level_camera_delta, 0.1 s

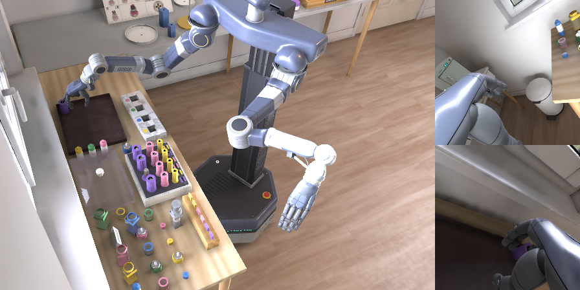R -534 1315 1399, 1 100 -1, -99 1 -12, 48, tips 15 16 124, 24 78 126, 6 78 125, -10 40 66, -22 39 60. L 322 1200 783, -11 98 -17, 55 20 81, 96, tips 15 12 123, 21 -106 124, 4 -106 125, -13 -107 122, -28 -104 102. Base. Camera 1442, 5 74 67, 100 -7 0

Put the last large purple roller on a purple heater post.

R458503533501515501499t500500500i500500500m500500500r500500499l500500500 L500500500 B500500500
